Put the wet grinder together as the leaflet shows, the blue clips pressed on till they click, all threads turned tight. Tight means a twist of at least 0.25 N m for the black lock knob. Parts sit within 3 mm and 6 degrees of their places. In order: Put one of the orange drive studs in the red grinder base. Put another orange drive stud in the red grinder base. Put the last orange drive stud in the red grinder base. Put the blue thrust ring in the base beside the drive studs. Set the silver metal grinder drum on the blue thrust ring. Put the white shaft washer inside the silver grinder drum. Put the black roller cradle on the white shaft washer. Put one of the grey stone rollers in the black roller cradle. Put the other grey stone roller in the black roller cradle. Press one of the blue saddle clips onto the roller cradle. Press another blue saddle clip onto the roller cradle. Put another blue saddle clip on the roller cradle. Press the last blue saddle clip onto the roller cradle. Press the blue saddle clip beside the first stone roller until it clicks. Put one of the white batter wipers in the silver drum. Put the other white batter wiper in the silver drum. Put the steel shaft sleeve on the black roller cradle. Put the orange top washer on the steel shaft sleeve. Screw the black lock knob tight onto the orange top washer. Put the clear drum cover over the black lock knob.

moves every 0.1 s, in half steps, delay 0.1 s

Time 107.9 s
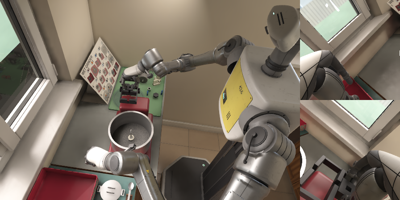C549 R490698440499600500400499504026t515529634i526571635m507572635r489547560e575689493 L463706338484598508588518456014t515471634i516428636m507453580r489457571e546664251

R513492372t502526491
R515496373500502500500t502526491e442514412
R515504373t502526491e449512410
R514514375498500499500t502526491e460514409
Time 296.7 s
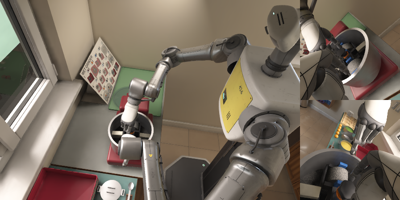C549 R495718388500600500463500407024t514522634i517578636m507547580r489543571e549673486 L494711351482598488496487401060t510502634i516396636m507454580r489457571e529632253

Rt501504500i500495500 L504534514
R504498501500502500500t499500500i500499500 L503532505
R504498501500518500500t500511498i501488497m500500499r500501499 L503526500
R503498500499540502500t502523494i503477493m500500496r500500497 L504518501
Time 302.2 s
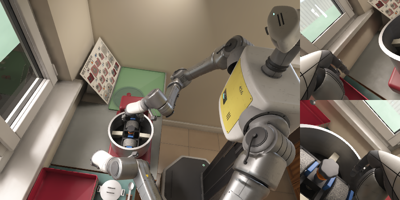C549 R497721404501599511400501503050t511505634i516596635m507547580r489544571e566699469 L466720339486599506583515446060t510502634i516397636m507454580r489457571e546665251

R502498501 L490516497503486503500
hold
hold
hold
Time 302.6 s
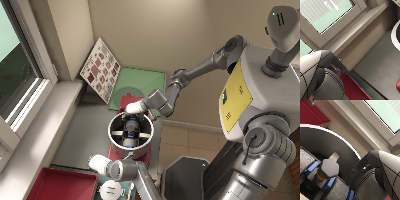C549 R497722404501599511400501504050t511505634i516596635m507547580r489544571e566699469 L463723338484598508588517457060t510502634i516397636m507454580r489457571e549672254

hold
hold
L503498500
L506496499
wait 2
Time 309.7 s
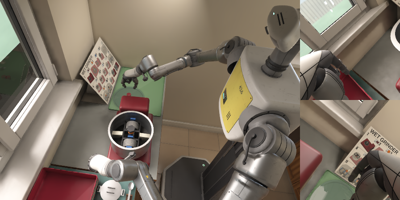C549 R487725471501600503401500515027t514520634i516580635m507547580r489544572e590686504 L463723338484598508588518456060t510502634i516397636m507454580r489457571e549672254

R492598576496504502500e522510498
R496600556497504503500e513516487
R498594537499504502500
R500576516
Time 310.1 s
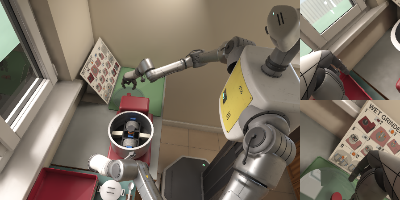C549 R486745485500600500402500518027t514521634i516581635m507547581r489544572e596687505 L463723338484598507588518456060t510502634i516397636m507454580r489457571e549672254

R500556503
R503530497
R503510497
hold
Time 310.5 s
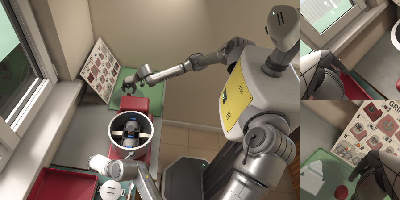C549 R486755487500600500402500518027t514521634i516581635m507547581r489544572e596691501 L463723338484598508588517456060t510502634i516397636m507454580r489457571e549672254

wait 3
R501498498
R500498497
hold
hold
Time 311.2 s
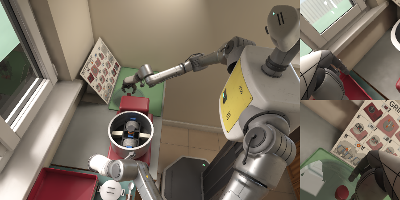C549 R485755486500600500402500518027t514521634i516581635m507547581r489544572e596691500 L463723338484598508588517456060t510502634i516397636m507454580r489457571e549672254

hold
R504516498
R504532498
R504536498
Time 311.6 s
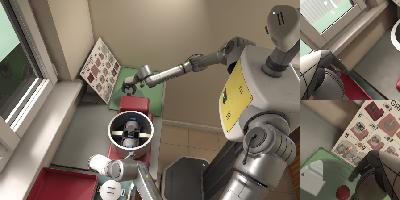C549 R486758486500600500402500519027t514521634i516581635m507547581r489544572e596692500 L463723338484598508588518456060t510502634i516397636m507454580r489457571e549672254

R503528500
R501516498
hold
hold
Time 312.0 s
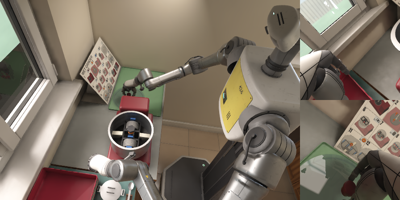C549 R485763486500600500402500518027t514521634i516581635m507547581r489544572e596694497 L463723338484598507588517456060t510502634i516397636m507454580r489457571e549672254

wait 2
Rt500502500i500498500
Rt501505500i501495500
Rt501508500i500491500
Rt501510500i500490500
Rt500502499i500497499r500500499
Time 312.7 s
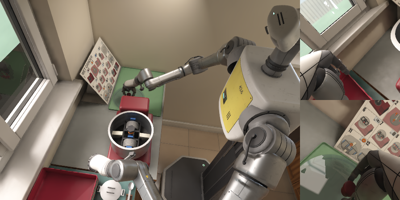C549 R485763486500600500402500518020t514526634i516576635m507547581r489544572e596694497 L463723338484598508588517456060t510502634i516397636m507454580r489457571e549672254

Rt501509498i502491498m500500498r500500498
Rt502518495i503483495m500500496r500500497
R503490500t502522493i503479493r500500497
R503468500t502521494m500500497r500500497
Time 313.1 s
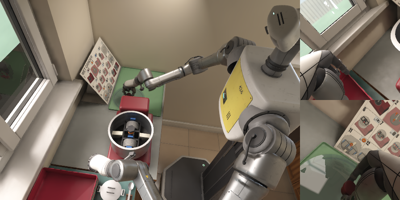C549 R485763486500600500402500518012t515530634i517570635m507548578r489544570e596694497 L463723338484598507588517456060t510502634i516397636m507454580r489457571e549672254

R503440500t502521494m500500497r500500497
R501412498500498500500t502521494m500500497r500500497
R502390494500496500500t502521494m500500497r500501497
R502374488500492500500t502521494m500500497r500501497e488448550
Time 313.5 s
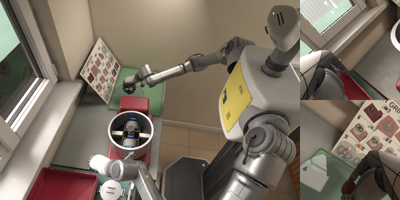C549 R486752486500600500402500518011t515532634i517569634m507548574r489544566e597691501 L463723338484598508588517456060t510502634i516397636m507454580r489457571e549672254

R502370481500490500500t502521494m500500497r500501497e483442550
R504368473500488500500t502521493m500500497r500501497
R506370461498488499500t502521493m500500497
R507374449498488499500t502521493m500501497r500501498
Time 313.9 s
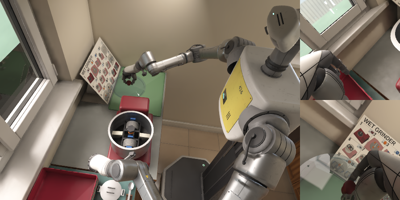C549 R486726483499600501401499512011t515532634i517569634m507548571r489545562e595680511 L463723338484598507588517456060t510502634i516397636m507454580r489457571e549672254

R507380437498490499500t502521493r500501499
R509390422498490499500t502520493
R510402408498488499500t502520493
R511418394498488499500t502520493
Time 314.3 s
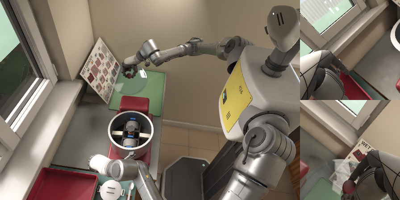C549 R487702471499600500400499504011t516532634i517569634m507549568r489546560e587672514 L463723338484598507588517456060t510502634i516397636m507454580r489457571e549672254

R512430384498488499500t502520494
R512448376498488499500t501519494
R514462365498488499500t501517495i504479493
R516480366498490499500t501517495i503480494
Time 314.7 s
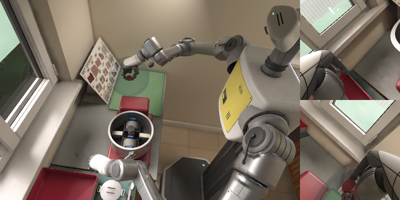C549 R489688448499600501400499496007t516535633i517568634m507549568r489546560e572671508 L463723338484598507588517456060t510502634i516397636m507454580r489457571e549672254

R514494368498488499500t501517495e425518427
R515508370498488499500t501518494e435520422
R515518373497488500500t501518494e443526415
R515530376499490502500t501518494e454530414
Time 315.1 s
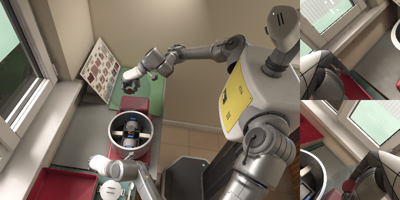C549 R492686420500600501401500488008t516534633i516568635m507549567r489546560e556675492 L463723337484598508588517456060t510502634i516397636m507454580r489457571e549672254

R514542380500490500500t501518494
R513550395500490500500t501518494
R514562409t501518494i503480493
R512576443498494496500t501514496i501493498
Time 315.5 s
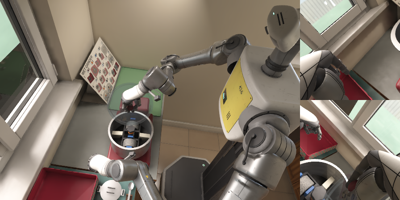C549 R494692395499600501402499481000t517539632i518556631m507549564r489546560e548680475 L463723338484598508588518456060t510502634i516397636m507454580r489457571e549672254

R506594477t501513496i500500501
R496546499t499493503i498515505m499498514r500497511
hold
Ri498510503
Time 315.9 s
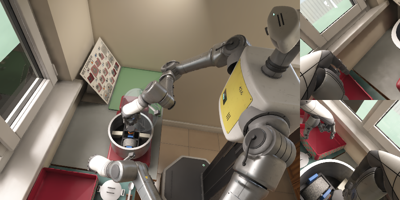C549 R495705387501600501402501478000t517541632i518557633m507547571r489545563e550686470 L463724337484598508588517456060t510502634i516397636m507454580r489457571e549672254

hold
Rt500499500
R500500503
hold
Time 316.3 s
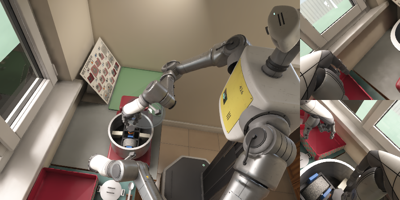C549 R496704387500600500402500478006t516534634i517567636m507547580r489543571e551686470 L464723337484598508588518456060t510502634i516397636m507454580r489457571e550672254

R503492503t500498500i500501500
R504470501500498500500t499495500i499505500
R506452505500492500500t499492500i500508500
R514450521500476500500t499490500i500511500
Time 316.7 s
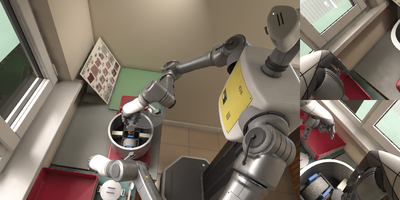C549 R495702387501600500402501478009t516532634i517568636m507547580r489543571e550686470 L463723338484598508588517456060t510502634i516397636m507454580r489457571e549672254

R522460536500460500500t499491500i500509500
R528472548500450500500
R531482554500446500500
R533488555498444499500
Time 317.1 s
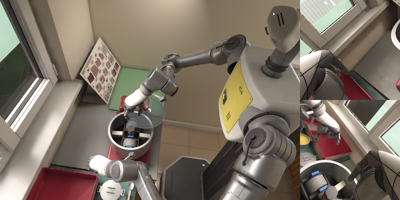C549 R499694393500600501411500454026t514522634i517580636m506547580r489543571e550679481 L463723337484598508588518456060t510502634i516397636m507454580r489457571e549672254

R534492553498444499500
R534496553498446499500
R533502555498446499500
R531506554498444499500
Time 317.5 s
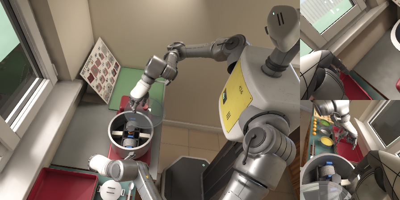C549 R505693404500600500436500424027t514521634i517580636m506547580r489543571e558670499 L463723338484598508588518456060t510502634i516397636m507454580r489457571e550672254

R531512551498446499500
R528518545498452499500
R524526537501460498500
R515536523501474498500
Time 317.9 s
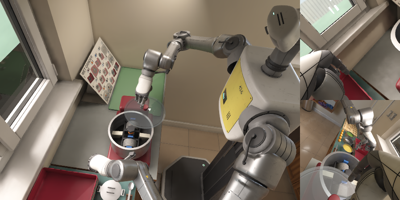C549 R511695414499600499469499405027t514521634i517580636m506547580r489543571e565660511 L463723338484598508588518456060t510502634i516397636m507454580r489457571e549672254

R508536509500486497500
R502524504
R502506501500498500500
hold
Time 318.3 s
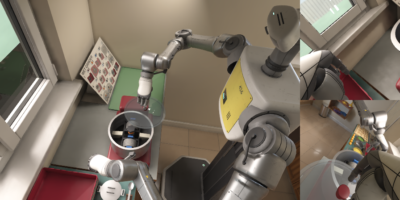C549 R513702418501600500481500402027t514521634i517580636m506547580r489543571e567659512 L463723338484598508588517456060t510502634i516397636m507454580r489457571e549672254

hold
hold
hold
R503500503
hold
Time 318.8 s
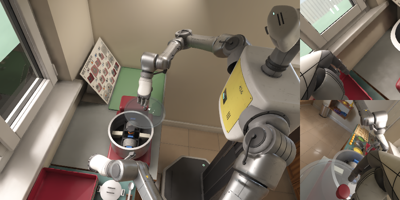C549 R513702418500600500482500402027t514521634i517580636m506547580r489543571e567659512 L463723338484598508588517456060t510502634i516397636m507454580r489457571e549672254

hold
R503512497
R502528494
R502534494
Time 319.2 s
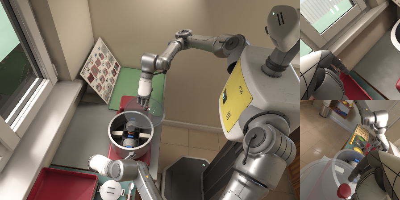C549 R513704418501600500482500402027t514521634i517580636m506547580r489543571e568660512 L463723338484598508588518456060t510502634i516397636m507454580r489457571e549672254

R503528497
R503514500
hold
hold
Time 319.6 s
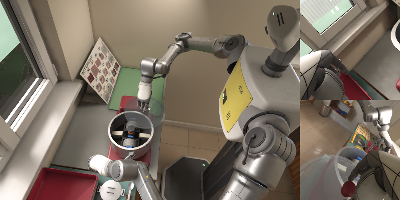C549 R513709417500600500482500402027t514521634i517580636m506547580r489543571e569663511 L463723338484598508588518456060t510502634i516397636m507454580r489457571e549672254

Rt501504500i500498500
Rt501508500i499494500
Rt502510500i500491500
Rt501505500i500492500
Rt501504500i500493500
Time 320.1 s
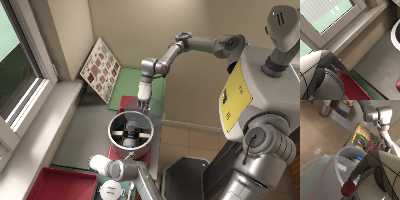C549 R513709417500600500482500402017t515528634i516575636m507547580r489543571e569663511 L463723338484598508588517456060t510502634i516397636m507454580r489457571e549672254

Rt500503499i500495499
R502488501t501512496i502488496m500500497r500500498
R501474498t502520494i503481493r500500497
R498452493500504500500t502522493i503480493m500500496r500500497
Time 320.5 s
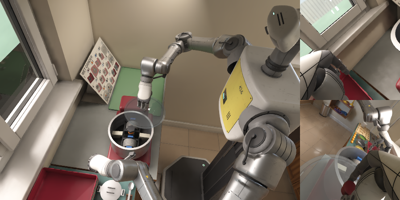C549 R513708417501600500482500402012t515530634i517570635m507547580r489543570e569663511 L463723338484598508588517456060t510502634i516397636m507454580r489457571e549672254

R493436484500508500500t502522493i503480493m500500497r500500497
R475444454500518500500t502521493m500500497r500500497
R456462424500528500500t502521493m500500497r500501497
R443484405500534500500t501520494m500500497r500501497
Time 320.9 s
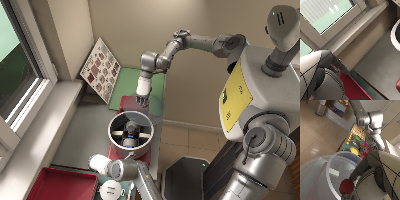C549 R510697413501600500475500403009t516532633i517568635m507547575r489543566e563660509 L463723338484598507588518456060t510502634i516397636m507454580r489457571e549672254

R441502401499536502500t501520494m500500497r500501497
R451520414499532502500t501520494m500500497r500501497
R463532431499528502500t501520494m500500497
R480538461500518503500t501520494m500501497r500501498
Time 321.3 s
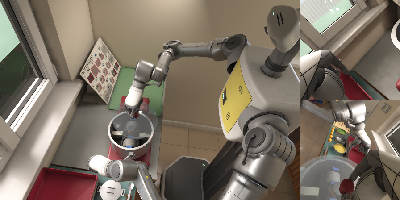C549 R498698394502600500453500412009t516533633i517568635m507547571r489545562e550668492 L463723337484598508588517456060t510502634i516397636m507454580r489457571e549672254

R494538485t501520494r500501499
R502524501t501520493m500501499r500501499
R503508503t501520493m500501499
Rt501520493
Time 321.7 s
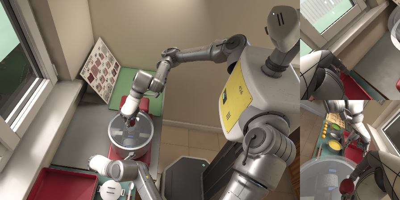C549 R495705388501600500446501416009t516533634i517568635m507548568r489546560e549674485 L463723337484598508588518456060t510502634i516397636m507454580r489457571e550672254

Rt501520494
R503500500t501520494
R502504501497500497500t502520494
R502508501495500496500t502520494
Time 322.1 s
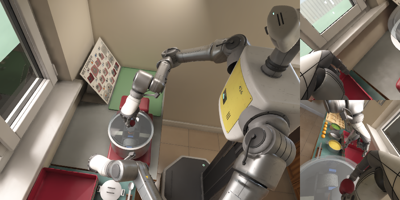C549 R495705388500600500446500416010t516533634i517568635m507549567r489546560e549674485 L463723337484598508588518456060t510502634i516397636m507454580r489457571e550672254

R500514503t502520493
R502518501498500499500t502520493
R503520500t502520493
R503516500t502520494
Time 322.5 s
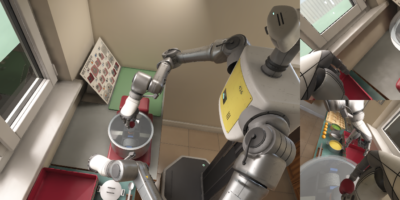C549 R495708388503600498446499416010t516533633i517568635m507549567r489546560e550676485 L463723337484598508588518456060t510502634i516397636m507454580r489457571e550672254

R506510499t502520494
Rt502520494i502482494
R507500498t502520494
Rt502520494
R503496500t502521494
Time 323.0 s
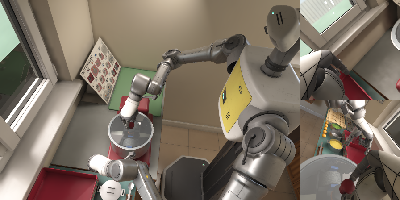C549 R495711389503600498446499416010t516532634i517568634m507549567r489546560e551677485 L463723338484598508588517456060t510502634i516397636m507454580r489457571e550672254

Rt502521493
Rt502520493
Rt502520493
R502498501t501520494
Rt501520494
